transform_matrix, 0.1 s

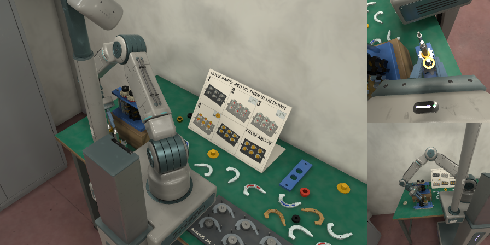R 118 419 961, -16 -65 -75, -97 25 0, 29. Base. Camera -493 -590 1971, 55 52 -66, 68 -74 -1
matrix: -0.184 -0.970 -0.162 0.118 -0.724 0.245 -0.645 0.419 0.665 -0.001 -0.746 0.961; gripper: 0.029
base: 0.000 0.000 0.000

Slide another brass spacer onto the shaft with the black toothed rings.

matrix: -0.184 -0.969 -0.162 0.118 -0.724 0.245 -0.644 0.419 0.664 -0.001 -0.747 0.934; gripper: 0.000
